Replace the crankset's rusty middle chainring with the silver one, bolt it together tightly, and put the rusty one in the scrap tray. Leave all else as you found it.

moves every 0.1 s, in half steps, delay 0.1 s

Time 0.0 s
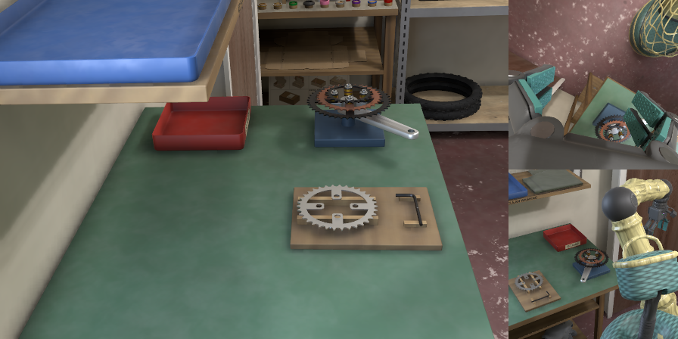C530 R596603623499600501516501401112e644517516

hold
R501500498
R501504496498500499500
R502508489495500497500
R502514481491500496500e505494513
R504520474486498493500e511490520
R507522468484498492500e510490524
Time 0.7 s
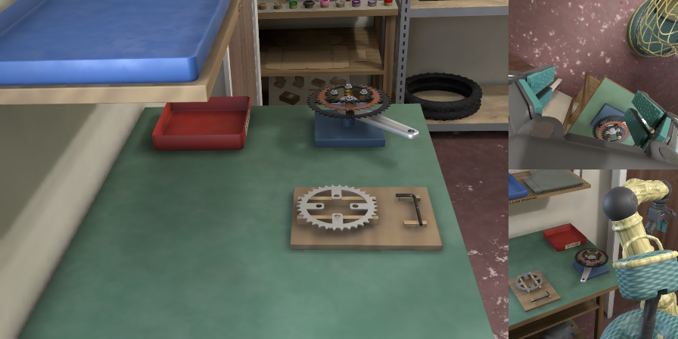C530 R596605621501600497516496401112e645517517

R505526460479498491500e509490527
R505528452476498487500e510488533
R510528446475498483500e513488538
R513528441473496482500e516486541
R513524435471494480500e516486548
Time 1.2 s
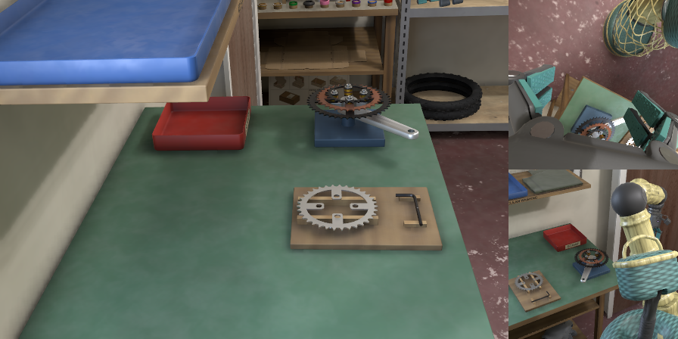C530 R598612609513597478516476404112e648514525

R513522433472494478500e515486552
R511520434473492476500e513488554
R509516436477490475500e510492557
R506514439481488472500e509494562
R501514446485486473500e503498565
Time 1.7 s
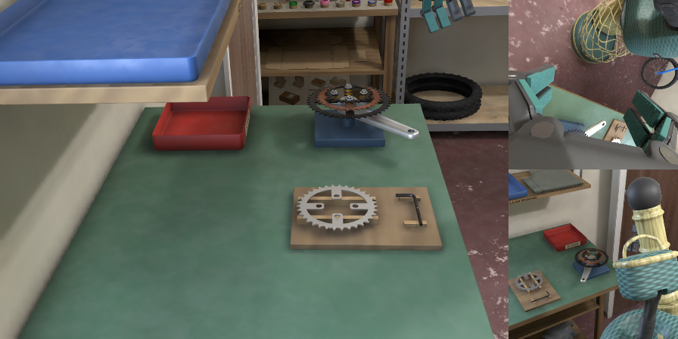C530 R601618592534584458514451414112e651511538

R493514452491486473500e498502566
R487514456498484474500e496504569
R483512457501482477500e493506572
R479508458503480479500e493510572
R478506460508480482500e493512572
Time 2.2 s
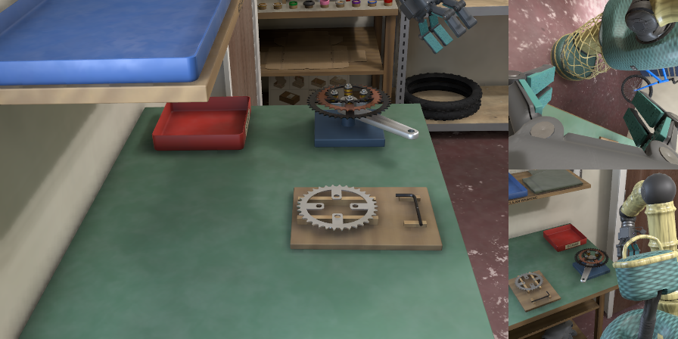C530 R600622578560570461513443419112e651511555

R478504460511480485500e493514574
R476498461510478491500e494516576
R474496461511478495500e494520576
R473496463514480499500e492524578
R471496466514482505500e492528578
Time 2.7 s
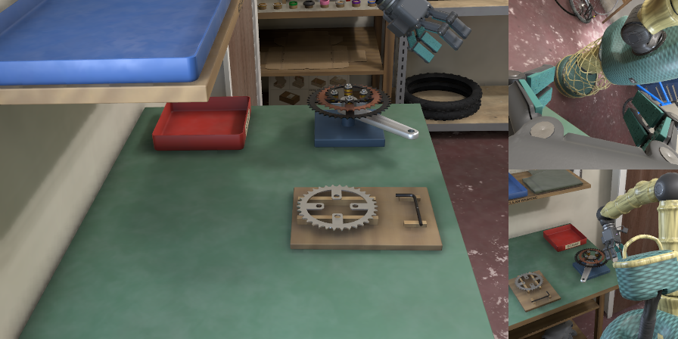C530 R593622567574564482524449417112e648515575

R472494470513482509500e492530578
R471490472513484513500e492534578
R469488475512486516500e492538578
R470488477511488520500e492542578
R471490480508492523500e492542576
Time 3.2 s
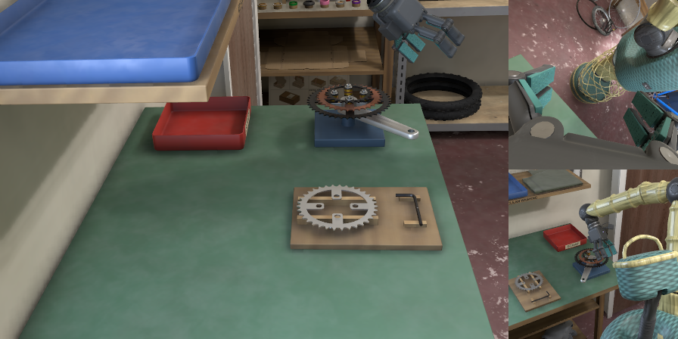C530 R585620559569572503542464417112e646524595

R471494484506494523500e491544572
R472500488504494524500e490550568
R471504493502496524500e492554568
R474506496500498525500e491554566
R475508498499498523500e492552562
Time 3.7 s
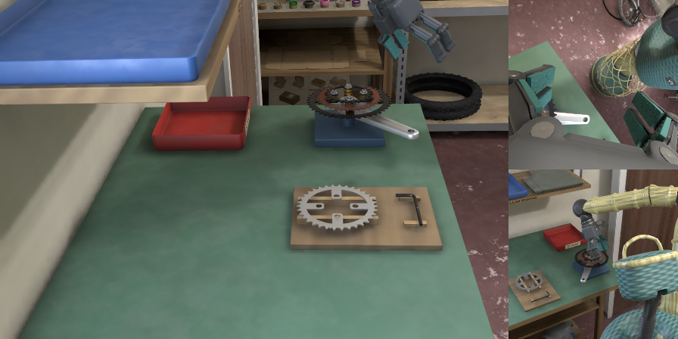C530 R577619555551585512553479418112e643537614

R475510500497500523500e493554557
R475510500495500524500e497554556
R478506501495502524500e498554552
R478504501495504522500e500552549
R478504503495504522500e501550545
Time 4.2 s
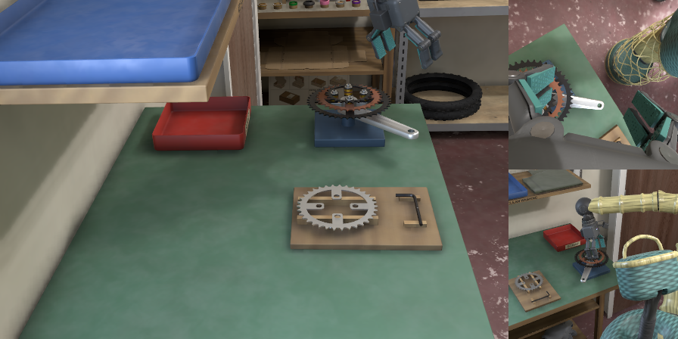C530 R570621556531595510557490418112e642551629

R479502505495504522500e502548543
R479498505495504520500e503546538
R481496505494504518500e504542534
R483496506494504516500e506540532
R485494508494504516500e507536529
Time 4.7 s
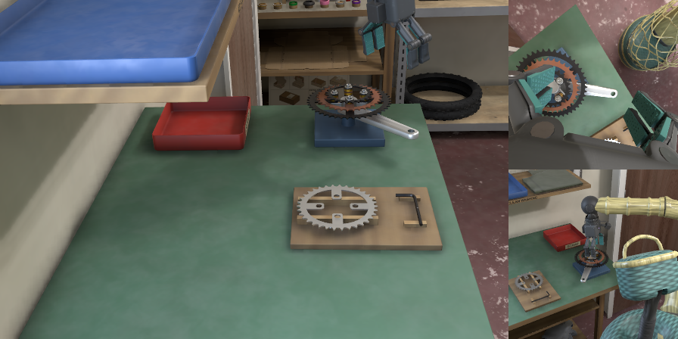C530 R564621557513599504555496417112e642563640

R487494507496506515500e506532525
R489494505495506514500e505530521
R489494505497504511500e506524517
R491494504496504509500e505520513
R493494504498504507500e503516512
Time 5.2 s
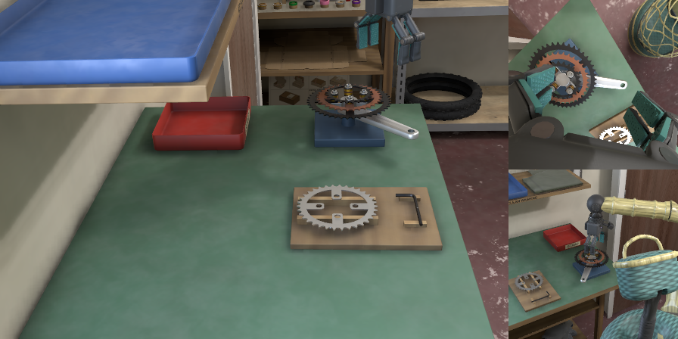C530 R560619559500600499551499414112e644572646

R497496503499502504500e502512508
R498498500499500504500
hold
hold
hold
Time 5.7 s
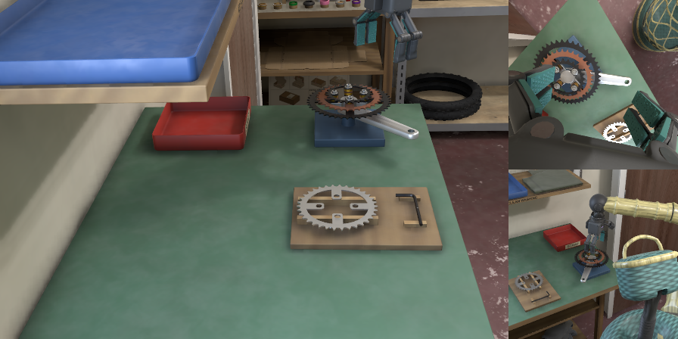C530 R559618560495600497550500413112e645575648

hold
hold
R488510501500500500460
R472522503500500500460
R453538503500500500460
R441548504500500500460
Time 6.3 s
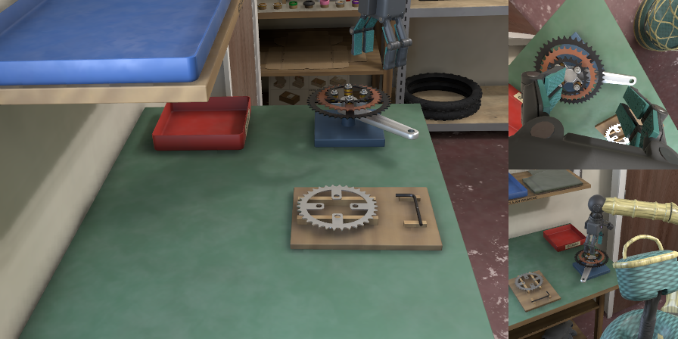C530 R555622561495600497550500413078e643575648

R439552504500502500460e463508482
R442550506500502500460e463512484
R454538505500500500481
R469524501
R487510499
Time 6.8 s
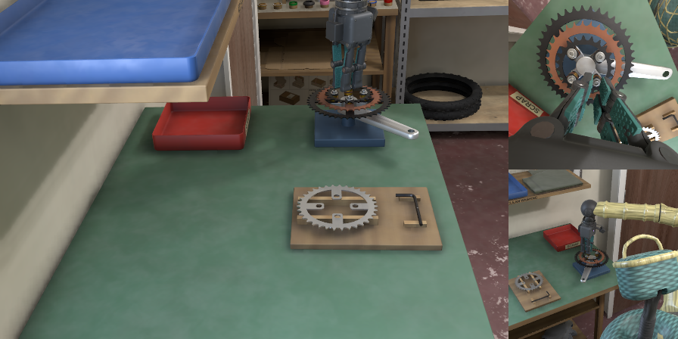C530 R540634562497600497550499413014e634576643

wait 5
R501498498
hold
hold
hold
R502508491
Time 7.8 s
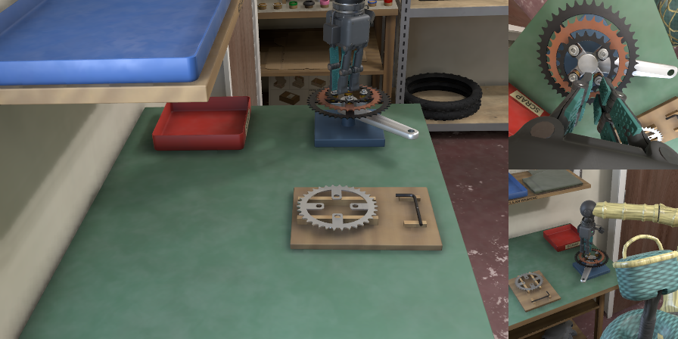C530 R539635562496600497550500413014e633576642

R502518483500500502500
R501522487
R501518496
R502510500
hold
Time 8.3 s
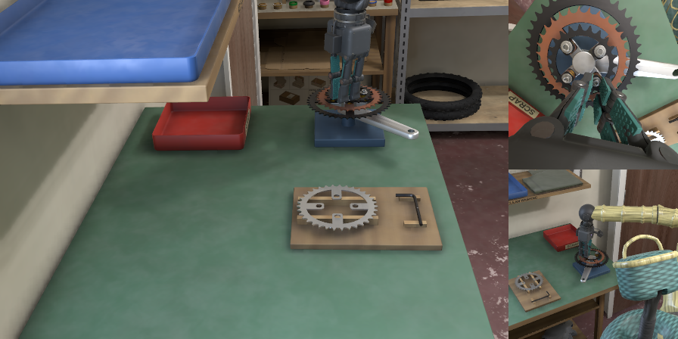C530 R540639560495600497550500413014e632576642

hold
R500498498500500500486
hold
hold
hold
R501498498500492500500
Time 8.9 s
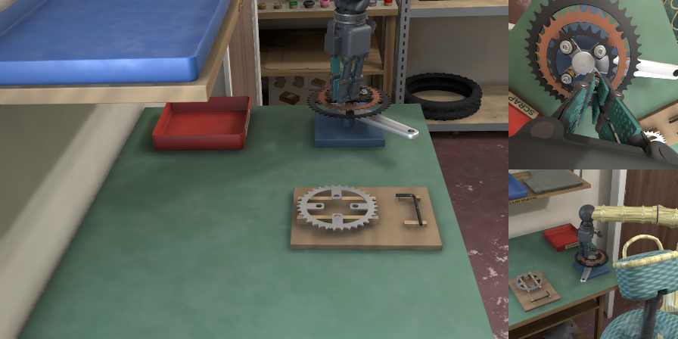C530 R540639560495600497550500413009e632577642

R503498495500456500500e498514507
R506498492500416500500
R508498492500398498500e494526510
R511498493500394498500e494526510
R512498497498394500500e496522507
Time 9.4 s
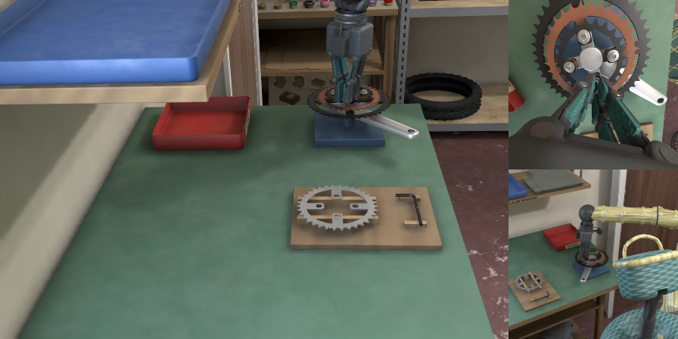C530 R541639558497600496586500449008e631580643

R512498499498394500500e496520507
R511498502500394500500e493520504
R511498502500396500500e495516503
R509500504500408500500e494514501
R504500501500448500500e496508501
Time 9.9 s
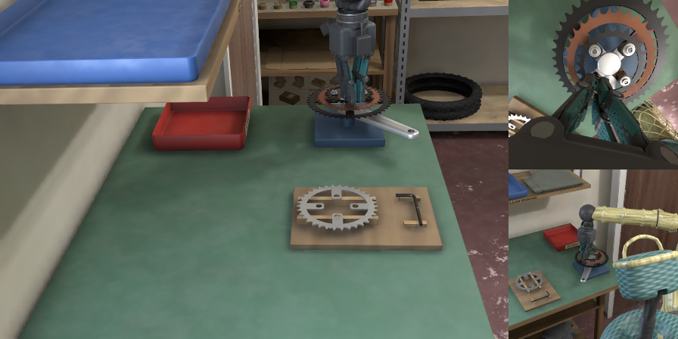C530 R543639558502600495589501545008e630586645

hold
hold
R500500500500500500510
R500500500500500500506
hold
